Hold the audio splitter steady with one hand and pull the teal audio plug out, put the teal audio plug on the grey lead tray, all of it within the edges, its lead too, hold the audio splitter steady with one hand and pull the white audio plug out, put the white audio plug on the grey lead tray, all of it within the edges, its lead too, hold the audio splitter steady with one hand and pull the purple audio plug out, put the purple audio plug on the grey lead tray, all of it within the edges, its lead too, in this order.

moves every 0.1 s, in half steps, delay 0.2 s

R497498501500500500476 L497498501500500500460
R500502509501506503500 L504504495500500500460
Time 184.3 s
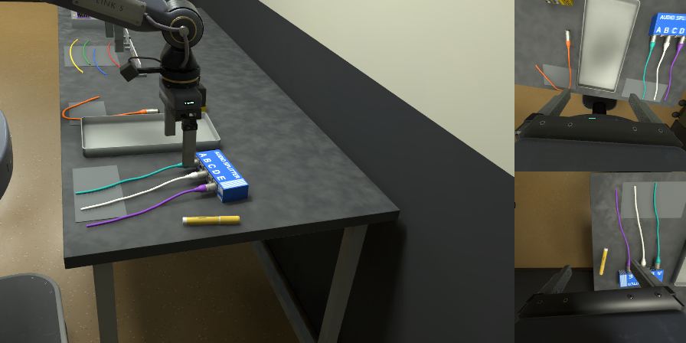C531 R472616453500600500459500591110e399533435 L419598548500600500541500409110e343526562

R506508520503514508500 L517516488500500500460
R512516532504522515500 L529526480
R517520539507528519500 L538530476500498500460
R517520543507530519500 L542534471500498500460
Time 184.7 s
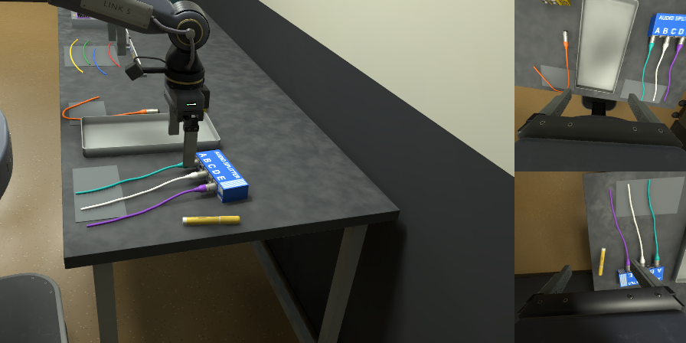C531 R473617456494600502468496595096e404536437 L422601545499600500541500409092e347527560

R516518543507530519500 L543536469501498498460
R516518543507530519500 L543538469499500497471
R516520543507532519500 L543536469498500499500
R517520543507532519500 L543536469
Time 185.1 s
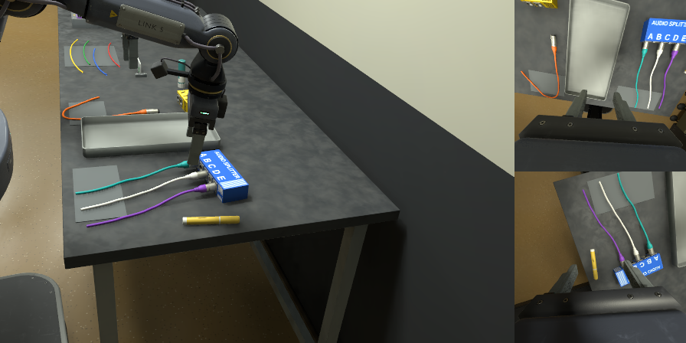C531 R478623467479597512495487599086e415544442 L434610538500600500542500409034e358532555

R517520543509530519500 L543538469501498498500
R516518545509530519500 L545538470
R518518546507530519500 L545536470
R518518546507530519500 L543536469
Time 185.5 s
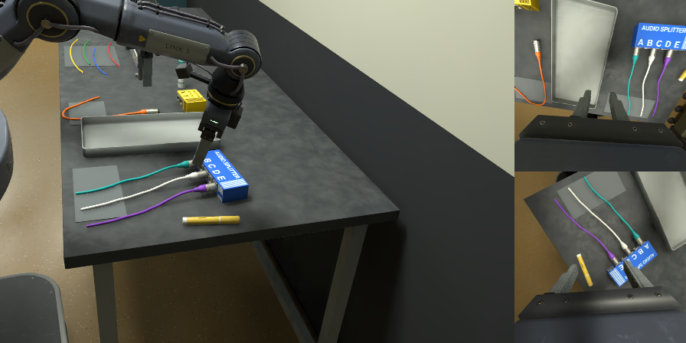C531 R483627476469592523521483596086e425555447 L444619531500600501543501410034e369539550

R517518543507530519500 L543536469498498499500
R519518544507530519500 L543536469
R518518546507530519500 L545538470
R516518545507530519500 L545538470
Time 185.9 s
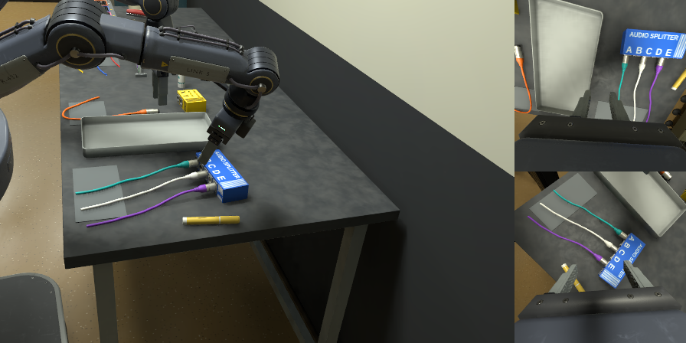C531 R487631485463587534541483589086e432567451 L453626525499600500544500410034e379549544

R517518543509532519500 L543538469500498500500
R516522543509532519500 L542534471
R507524543507532519500 L539532474
R495526540507530519500 L530526479
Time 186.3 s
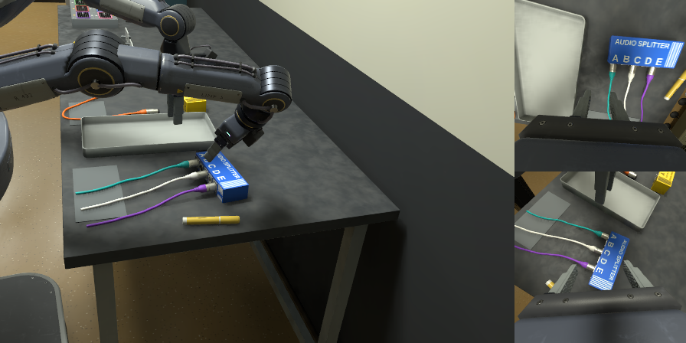C531 R492636495460578549566487574086e437581455 L464635517499600500545500411034e388562538

R488528534507530519500 L520518485
R485532533507530519500 L513510491
R482532534507532519500
R485528528506528516500
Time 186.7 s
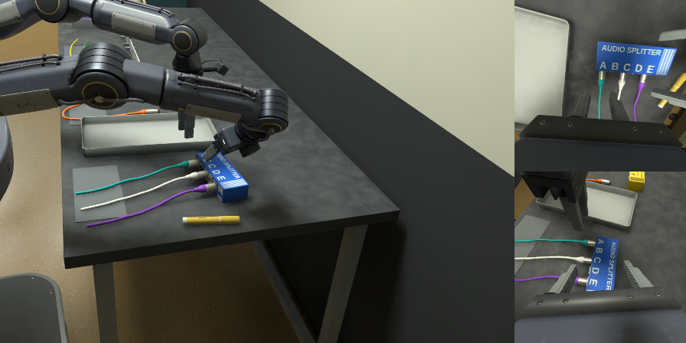C531 R491642502462570560580493559086e438582452 L468639514499600500545500411034e393573533

R488520521505520513500
R494510513503512508500
R495504506
hold
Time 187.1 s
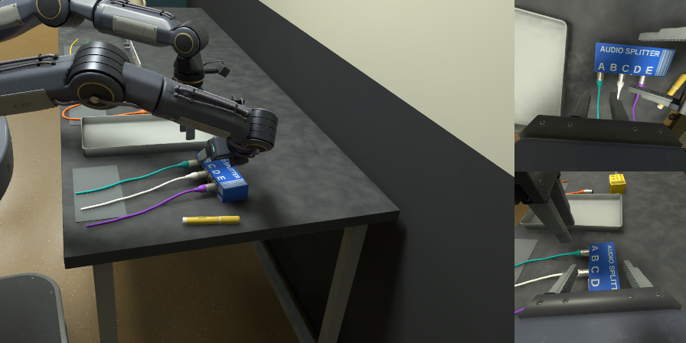C531 R489648507465564568589501545086e437581450 L469639514499600500545500411034e393574533

hold
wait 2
L495498502
R496496500 L492498503
hold
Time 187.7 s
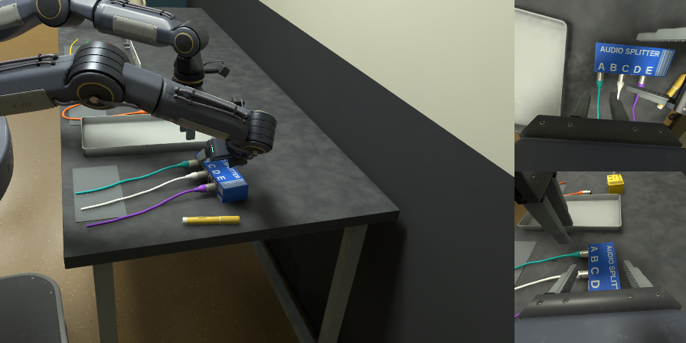C531 R488648507465564568589501545086e437581450 L469639514499600500545500411034e393574533

R495496502
L496498500
hold
R496500503
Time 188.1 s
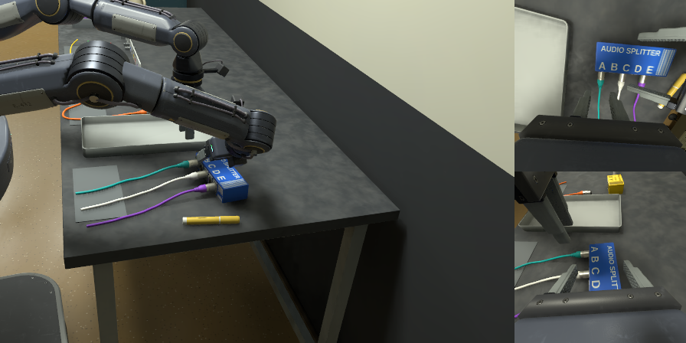C531 R488647507465564568589501545086e437580450 L468639514499600500545500411034e392573534

R494514513 L497504501
R491528524 L497510501
R488536530 L497514501
R485534528 L497514501
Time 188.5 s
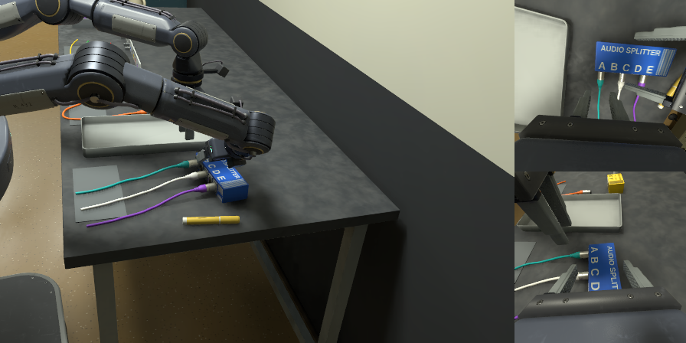C531 R487651509465564568589501545086e438582451 L468640514499600500545500411034e392573534

R485530524 L497512501
R486526520501500498460 L497512501
R490516511500500500460 L497512501
R496504505500500500460 L497512501
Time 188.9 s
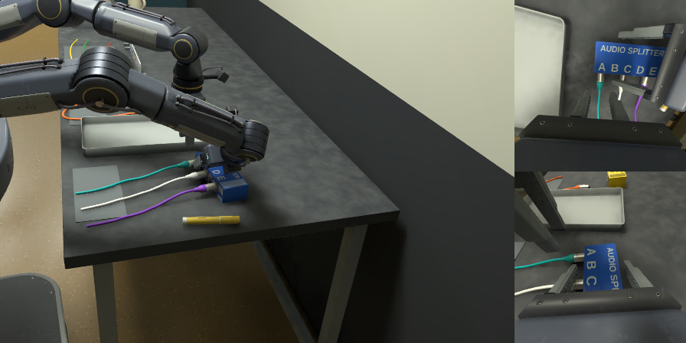C531 R485658515465564569589500545086e438584453 L468643514499600500545500411034e393574533

L497512501
R497498501500500500460 L497512501
R496498498500500500490 L497512501
R496498498500500500490 L497512501
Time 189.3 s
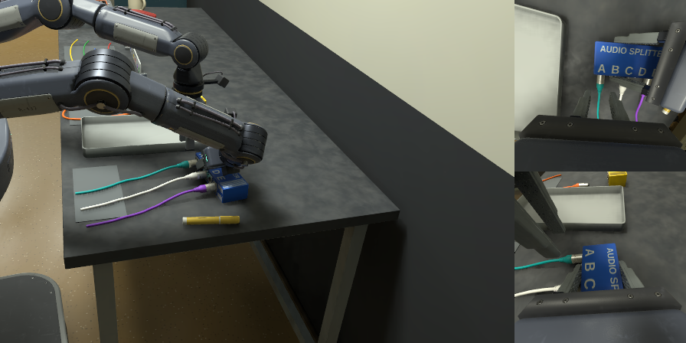C531 R485659515465564569589500545067e438585453 L469646514499600500545500411034e393575533

R496498498500500500490 L497514501
L497516501
L497530501
L497544501
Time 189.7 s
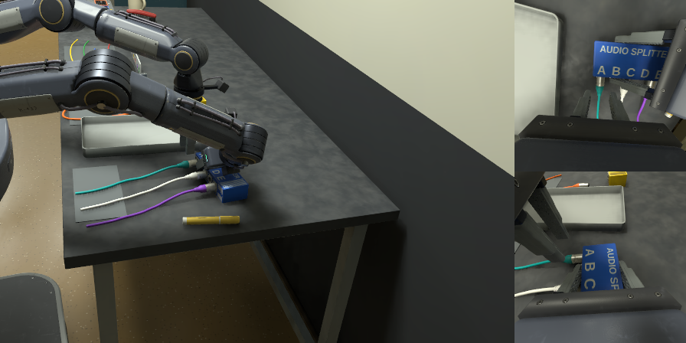C531 R485659515465564569589500545067e438585453 L469650514499600500545500411034e394577533

L496550503
L497544501
L496528500
hold
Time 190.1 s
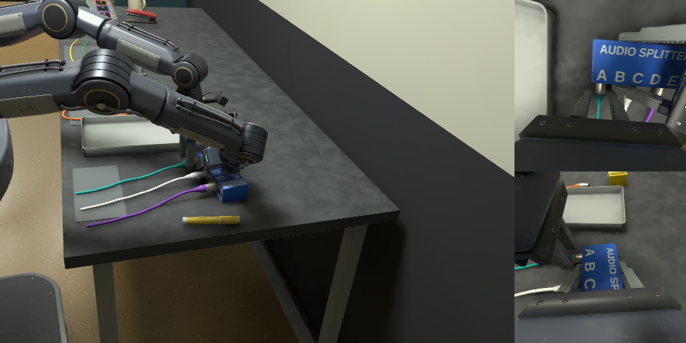C531 R485659515465564569589500545067e438585453 L469660514499600500545500411034e395582533

hold
L497496501501498498466
hold
hold
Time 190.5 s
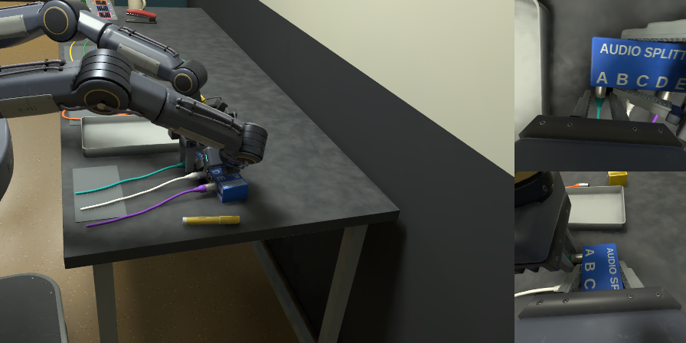C531 R485659515465564569589500545067e438585453 L469661514500600500545500411034e395582533

hold
hold
hold
hold
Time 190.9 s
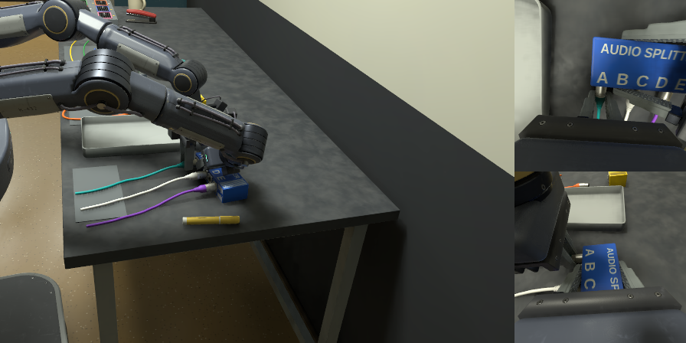C531 R485659515465564569589500545067e438585453 L469661514500600500546500411018e395582533

hold
L490498498
L485498495
L478498490
L473498487
L466498484
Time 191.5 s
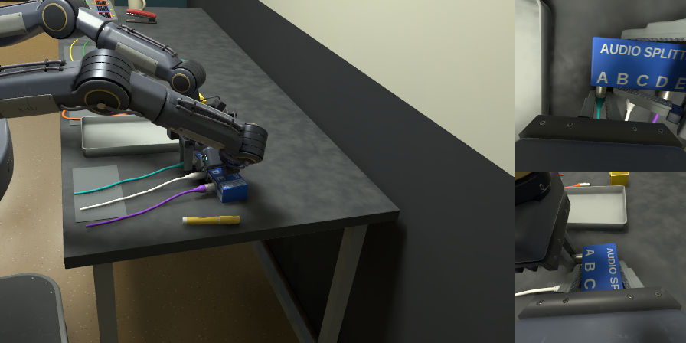C531 R484659515464564568588501547067e438585454 L468661514501600501546500411018e394579533

L466498484
L477498492
hold
hold
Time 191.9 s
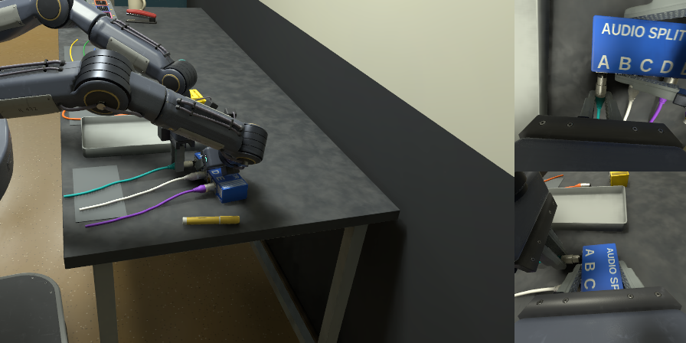C531 R484659515464564568589501546067e438585453 L462661511500600500546500411018e392573533

hold
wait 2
L499498502
hold
hold
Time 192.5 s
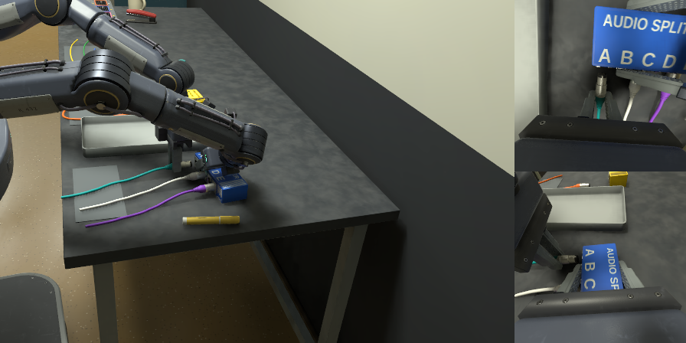C531 R485659515465564569589501545067e439585453 L462661511500600500546500411018e392573533

hold
L497466507500502500500
L496432514
L494406517500504500500
R499498502499500497519 L493398519
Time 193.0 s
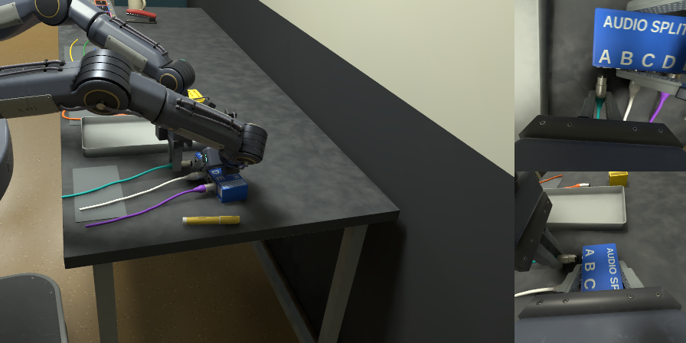C531 R485659515465564569589501545067e439585453 L462657512500600500545500411018e391569534

L493396525500504500500
L490398535
L487406551500504500500
R496498500 L484418568500506500500
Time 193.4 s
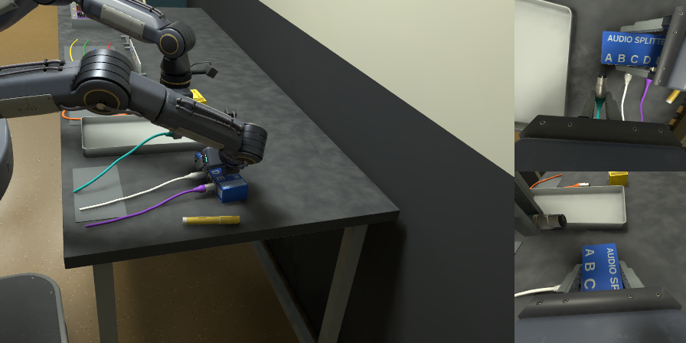C531 R485659515465564568589500545081e438585453 L461635517500600500542500409018e386559538

L480438586499506502500
L478456595499506502500
L478470604500506500500
R499494497 L477480606500506500500
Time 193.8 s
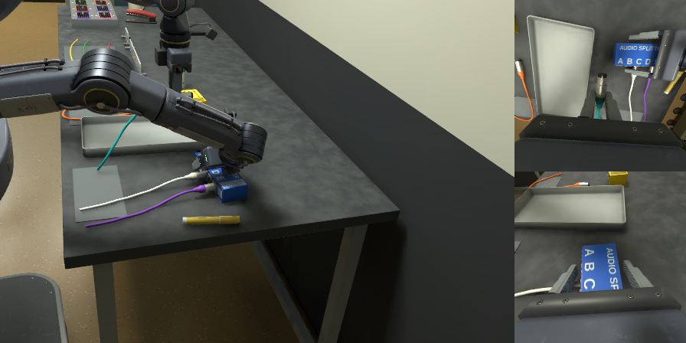C531 R485659515465564568589500545086e438585453 L458619532500600500539500408018e380551548

R506476483 L477484606500506500500
R518456462 L477486606
R528456440 L483500602502504501500
R534470427 L492520598502506501500
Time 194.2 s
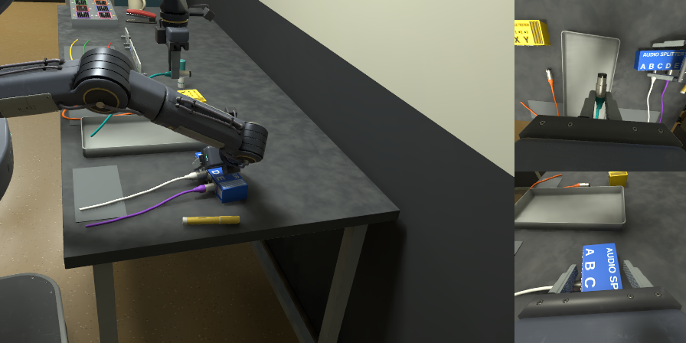C531 R486655513465564568589500545086e438583452 L454615555500600499535499406018e375547560

R531486433499498502500 L511550576
R524494447 L526578554
R512498475500498500500 L533594529
L532600517
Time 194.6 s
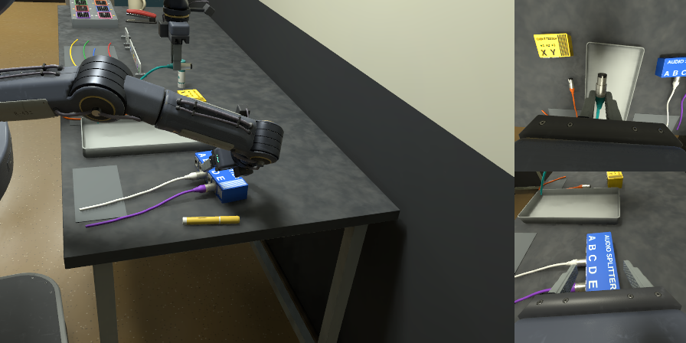C531 R493650498465564568589500546086e439591449 L455622574499600500532500405018e379553567

R495498502 L523602508
L513604506
L505592503
L500580500
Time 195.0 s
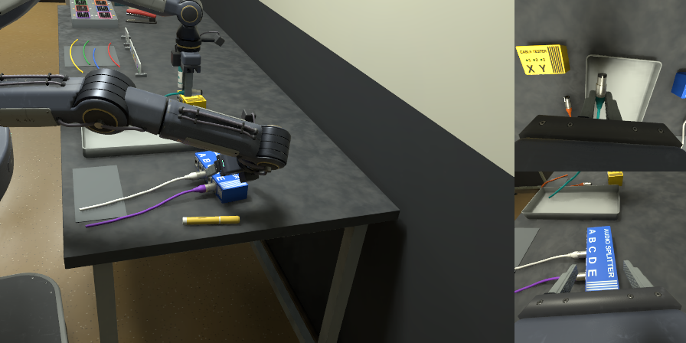C531 R495650496464564568589500546086e440592449 L461645577499600500532500405018e387566568

L497560501
L497542501501502498513
L498520499
L498506499498500499500
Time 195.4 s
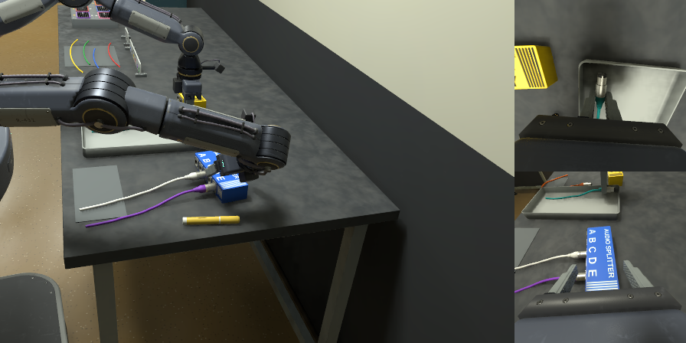C531 R495650496464564568589500546086e440592449 L462662577500600500532501405018e389573569

L497498501
L496498500500500500500
hold
hold
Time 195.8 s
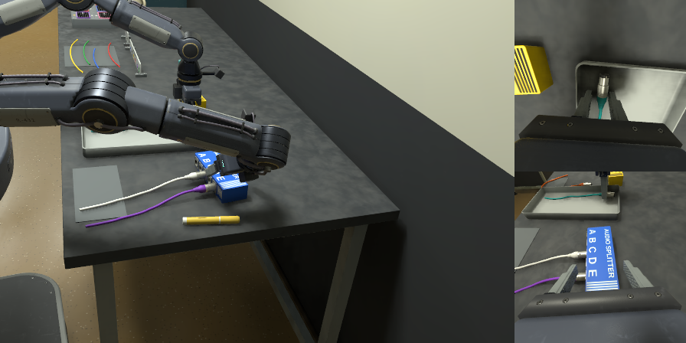C531 R495650496464564568589500546086e440592449 L462663577500600500532500405031e390573569

hold
hold
R488516512 L497466501
R482534525500502500500 L499434497500500500503
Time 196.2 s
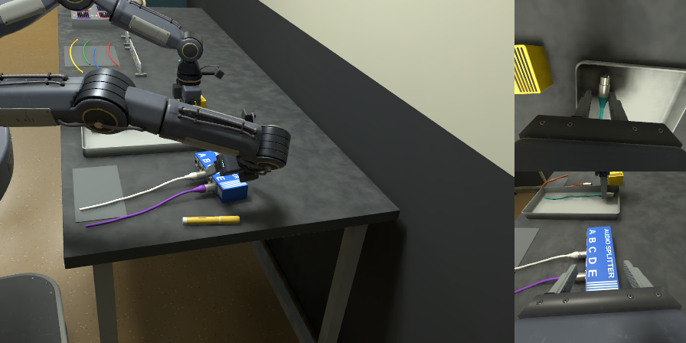C531 R495650496464564568589500546086e440592449 L462663577500600500531500405031e390573569

R480538528 L503416475499498497500
R483532523500502500460 L504424449497496496500
R489518515500502500460 L510450421497496496500
R493506506501500498460 L513480400495494496500
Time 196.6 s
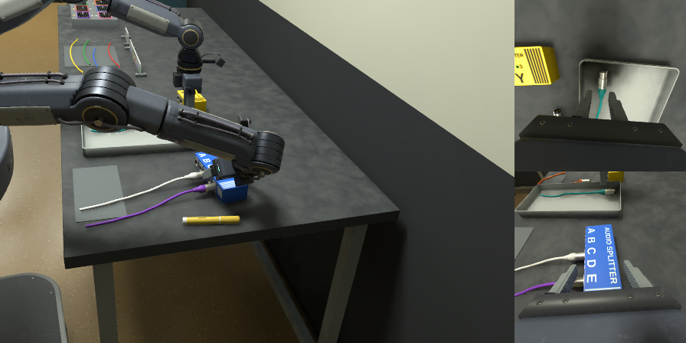C531 R492657501465564568589501546086e440591449 L463649574501600500532499405034e387565566

L514496394495494496500
R498498499500500500460 L514498394494494495500
R496498500499500502490 L515498392494494495500
R496498500500500500490 L513498396495494496500
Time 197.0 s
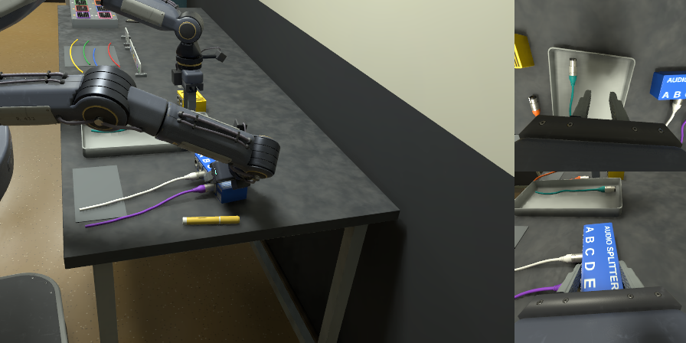C531 R491659502465564568589500545067e440591449 L466645552504600497536496407034e388563556

R496498500500500500490 L514498394496494494500
L513498396494492493500
L514498394494492495500
L515500397494494495500
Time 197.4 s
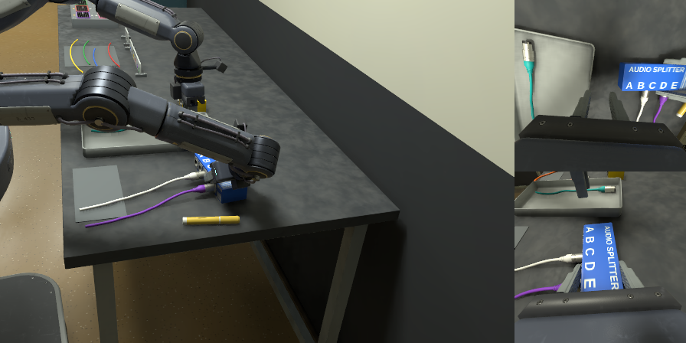C531 R491659502465564568589500545067e440591449 L469645529508599494541491409034e390565544

L515512406496496494500
L513526420496496494500
L511542448
L509554471
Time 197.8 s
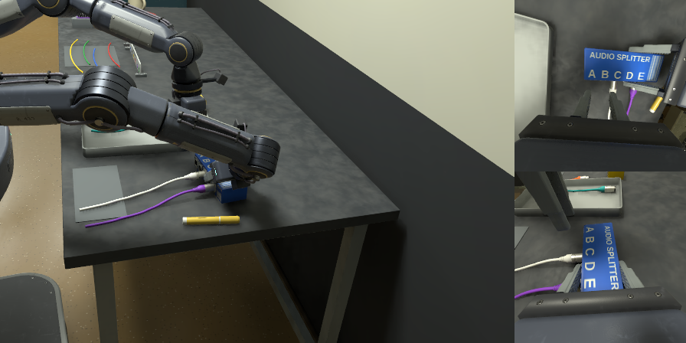C531 R491659502465564568589500545067e440591449 L473647507512599491544486411034e392572533

L506560487498498499500
L504550495
L501528498
hold
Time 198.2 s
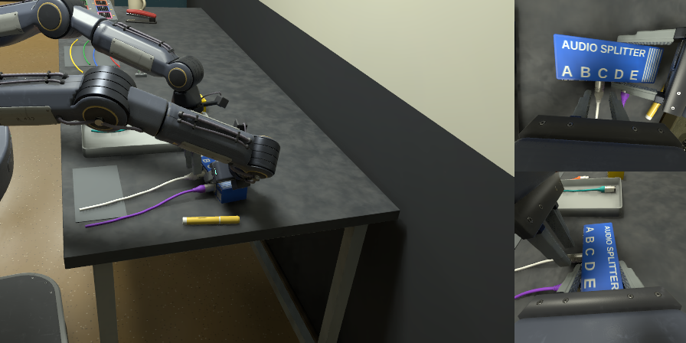C531 R491659502465564568589500545067e439591449 L475659501513599490545485412034e395582529

L497498501
L497496501500502500466
hold
hold
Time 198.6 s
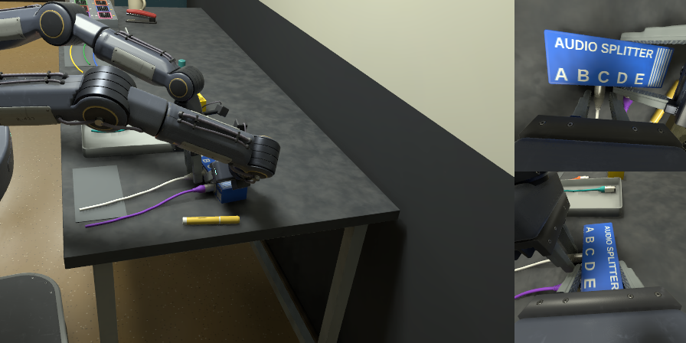C531 R491659502465564568589500545067e439591449 L476661501513599489545485412034e395583529

hold
hold
hold
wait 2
L497498501
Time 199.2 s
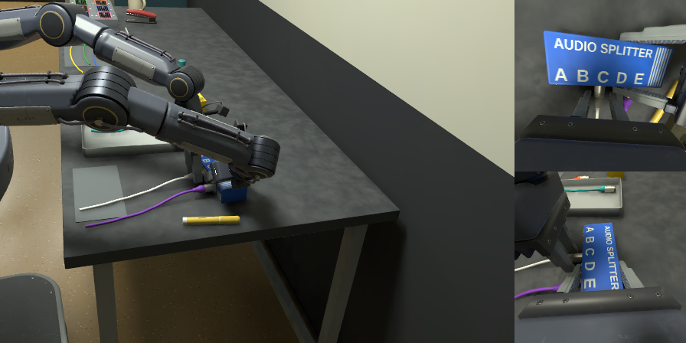C531 R491659502465564568589500545067e439591449 L476661501513599489545485412022e395583529

hold
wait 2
L493498497
L485498493
L478496490
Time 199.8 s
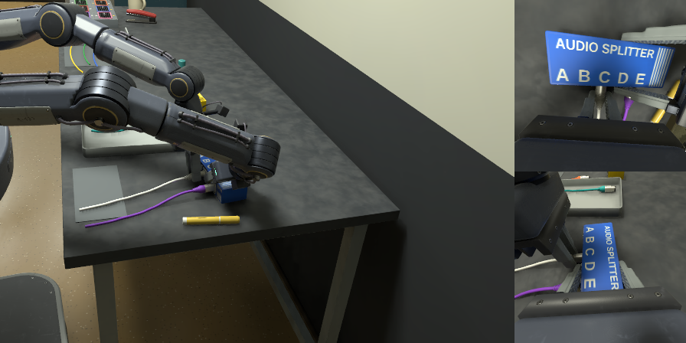C531 R491659502465564568589500545067e440591449 L475661501513599490545485412018e395583529

L471496486
L466498482
L465498481499500502500
L478498490
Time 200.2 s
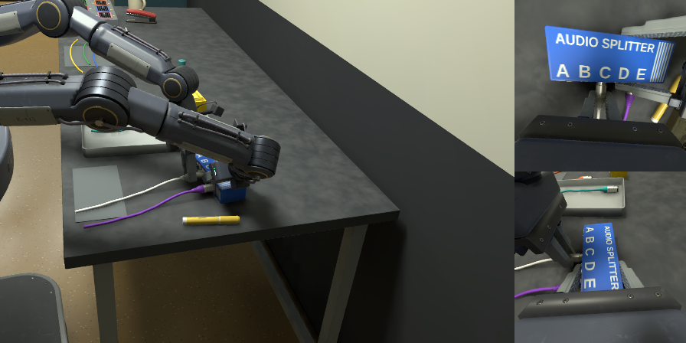C531 R490659502464564568588500547067e440591449 L471661499513599490545485412018e393577529

hold
hold
hold
L497466507
L496432514502502501500
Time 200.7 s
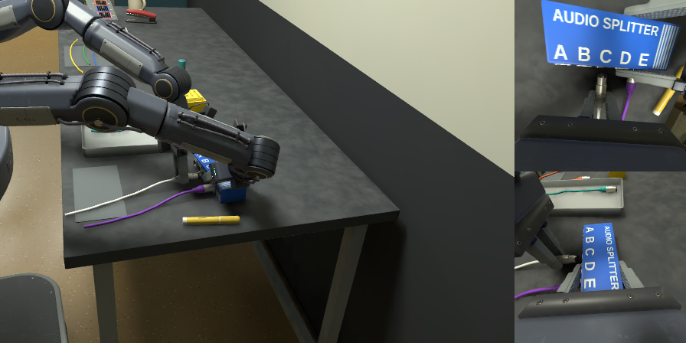C531 R491659502464564568589500546067e440591449 L469661497513599489545485412018e392574529

L494406517502504501500
R499498502500502500519 L493398521504506502500
L491394529504506502500
L487396538504506502500
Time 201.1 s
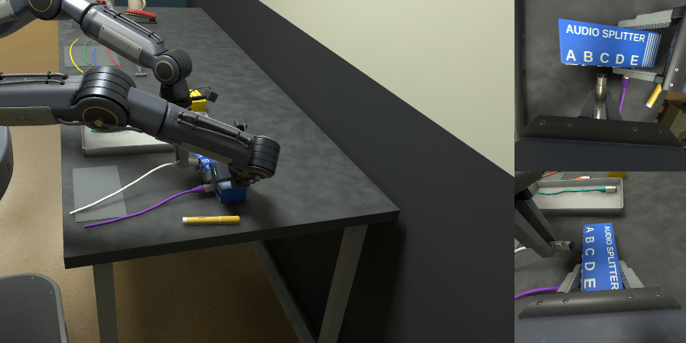C531 R491659502465564568589501546067e440592449 L468646500512599490543486411018e389566531

L484406554505506503500
L481420570505506503500
L478440585505508503500
L476456599505508503500
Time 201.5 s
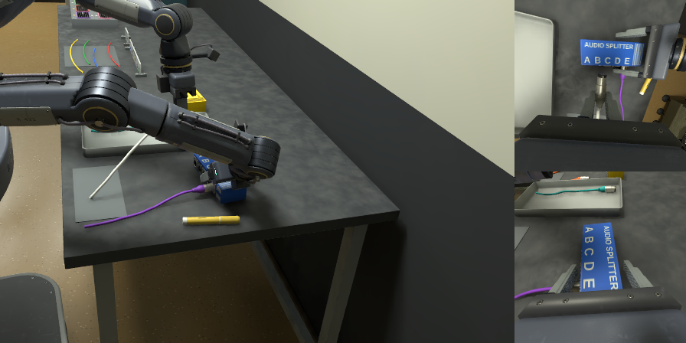C531 R491659502465564568589501545086e440591449 L466625510511599493539489409018e384556537

L474472603505508503500
R499494497 L474480607506508501500
R506476483 L474484609508508502500
R515460467499500497500 L474486609507508503500
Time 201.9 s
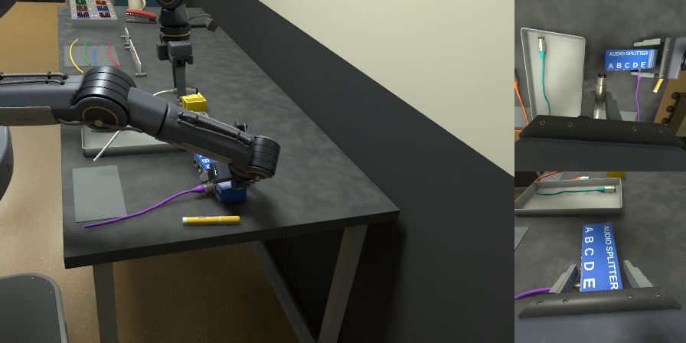C531 R491659502465564568589501545086e440591449 L461617531509600496534494406018e378548549

R520458456490498493500 L480498605505506503500
R519466454480498491500 L489516605505506503500
R516478461475500486500 L506548578
R513490467474500486500 L522576552502502501500
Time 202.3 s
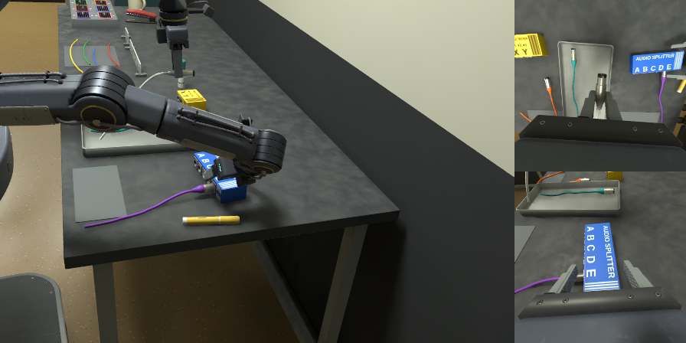C531 R495651493467570563589500546086e439589448 L457616557507600501528499404018e375546559

R510498474476498489500 L532594530
R506500483484498492500 L532598517
R502498492492500494500 L524604511
L513602506
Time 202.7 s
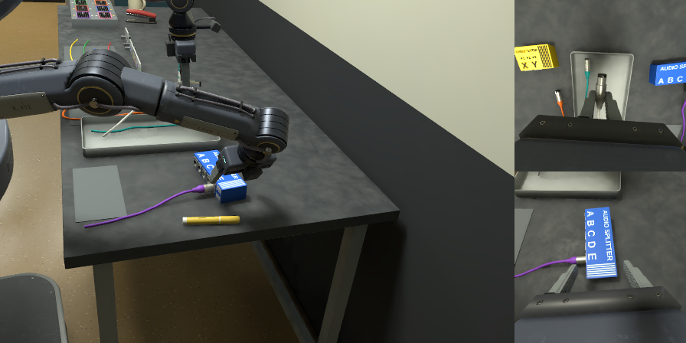C531 R498650488473581552589501546086e438583450 L463633565506600502527500404018e384558562

L505592503
L500582500
L497564501e515536509
L497540501501502498513
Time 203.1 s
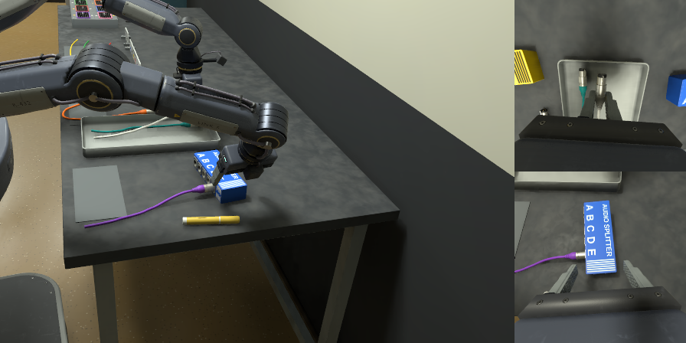C531 R499650487474583550589500546086e438582450 L466654566506600502527500404018e389568562

L497520501
L497504501500500500500
hold
hold
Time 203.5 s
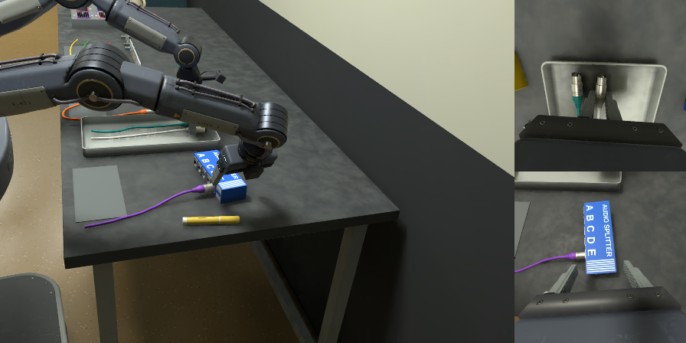C531 R499650487474583550589500546086e438582450 L466663566507600502526500404018e390571563

hold
hold
hold
R494518504 L497466501
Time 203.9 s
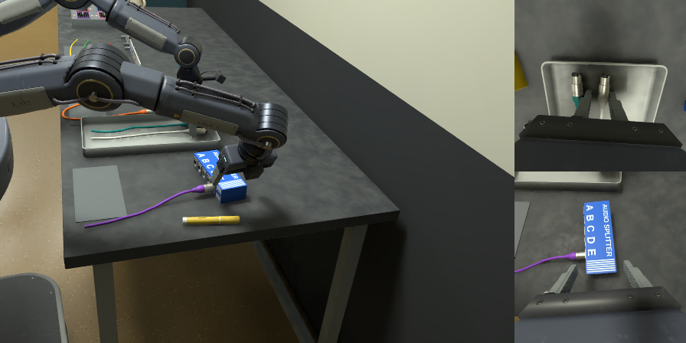C531 R499650487474583550589500546086e438582450 L466662566506600502527500404031e390571563

R491540509 L497432496500500500503
R490546511 L501418474497498496500
R491540509500502500460 L506424445495496496500
R496522505500502500460 L509454418494492493500
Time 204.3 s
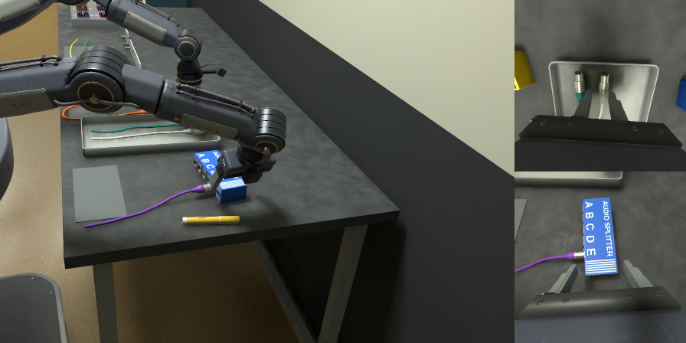C531 R498656488474583550589500546086e438584450 L466653565507600502527500404031e388565562

R497506501500500500460 L512482398493490492500
R497498501 L513496391491492491500
R497496501498500499460 L513498391492492489500
R496498500498500499460 L513498391492490489500
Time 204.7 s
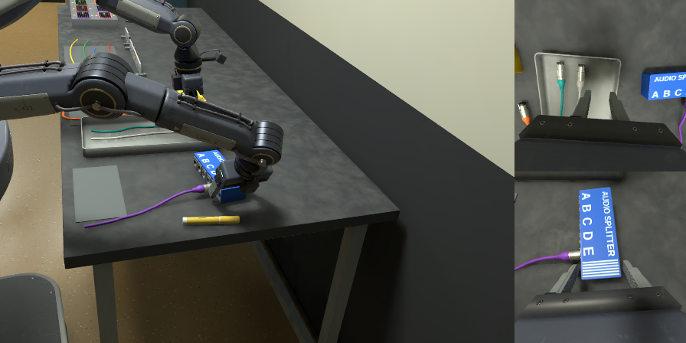C531 R497660489474583550589500546069e439586450 L469645546512599498532494405034e387561553

R496498500500500500490 L512498393492490489500
R496498500500500500490 L513498391492492489500
R496498500500500500490 L513500391492492489500
L515498392492490489500
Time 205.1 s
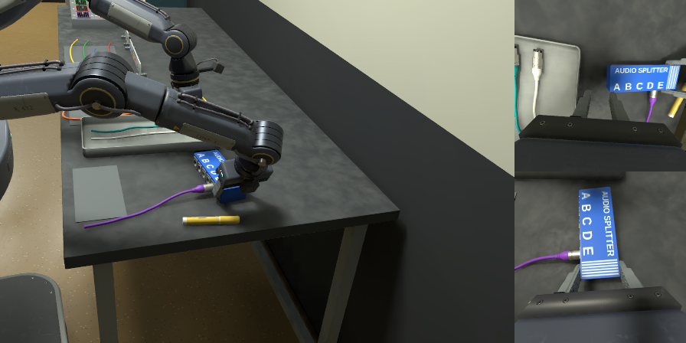C531 R498660489474583550589500545065e439585450 L472645522520598493538486409034e388562542

L513500391491490491500
L515510406493492492500
L517524422494494493500
L518542447496496494500
